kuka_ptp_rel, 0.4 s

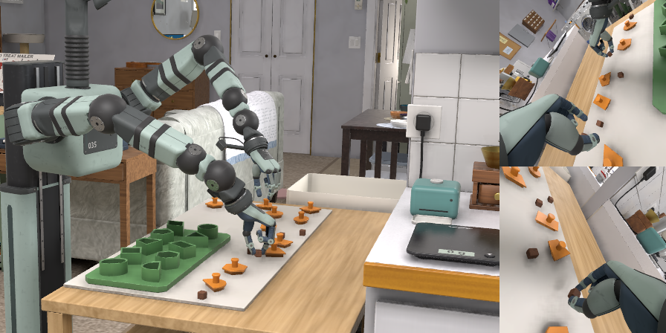R joints 105 11 23 49 -3 -33 -50, 699 -149 808, -1 0 -100, 75 66 0, 4, tips 13 26 104, 13 48 105, 5 37 59, -8 34 53. L joints 133 15 30 98 19 -3 -28, 590 92 878, 0 0 -100, -92 38 0, 16, tips 12 -20 104, 12 -59 105, 5 -37 62, -9 -34 55. Torso joints 627. Base. Camera 1435 -1622 1305, -45 87 -18, 89 46 2

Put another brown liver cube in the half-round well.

R: PTP_REL {A1 15.74, A2 8.40, A3 0.15, A4 27.49, A5 16.31, A6 21.17, A7 13.83}
R: GRIP(0.0)
R: SET_middle({middle_x 0.0, middle_y 0.1, middle_z -2.8})
R: SET_ring({ring_x 0.0, ring_y 0.1, ring_z -1.3})
L: PTP_REL {A1 -0.01, A2 0.03, A3 -0.02, A4 -0.23, A5 -0.02, A6 -0.26, A7 -0.08}
L: GRIP(16.1)
SET_torso({t1 -1.2})
